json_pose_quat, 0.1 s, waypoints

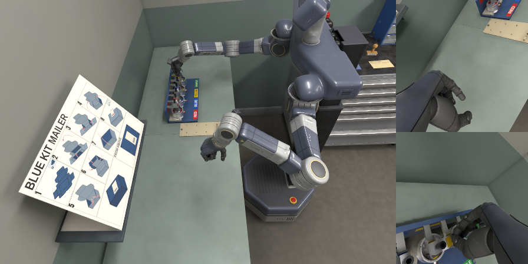R 646 -295 157, 0 -1 -100, 66 -75 1, 2, tips 22 40 122, 24 54 125, 6 60 127, -10 43 56, -22 42 51. L 419 373 241, -24 11 -96, -88 40 26, 12, tips 15 -27 124, 15 -65 125, 7 -43 74, -10 -40 66, -22 -39 60. Base. Camera 408 928 1074, 9 -64 -77, -100 -3 -9
{"right": {"position": [0.646, -0.295, 0.157], "rotation": [0.007, 0.935, 0.354, 0.000], "gripper": 0.002, "thumb": [0.022, 0.040, 0.122], "index": [0.024, 0.054, 0.125], "middle": [0.006, 0.060, 0.127], "ring": [-0.010, 0.043, 0.056], "little": [-0.022, 0.042, 0.051]}, "left": {"position": [0.419, 0.373, 0.241], "rotation": [0.073, 0.535, -0.834, -0.111], "gripper": 0.012, "thumb": [0.015, -0.027, 0.124], "index": [0.015, -0.065, 0.125], "middle": [0.007, -0.043, 0.074], "ring": [-0.010, -0.040, 0.066], "little": [-0.022, -0.039, 0.060]}, "base": [0.000, 0.000, 0.000]}

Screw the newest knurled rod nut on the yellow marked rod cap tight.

{"right": {"rotation": [-0.001, 0.934, 0.358, 0.000], "gripper": 0.010, "thumb": [0.021, 0.034, 0.122], "index": [0.024, 0.060, 0.125], "middle": [0.006, 0.063, 0.126]}, "left": {"position": [0.419, 0.372, 0.241], "rotation": [0.071, 0.532, -0.836, -0.112], "gripper": 0.013, "index": [0.015, -0.066, 0.125], "middle": [0.006, -0.043, 0.074], "little": [-0.021, -0.039, 0.060]}, "base": [0.000, 0.000, 0.001]}
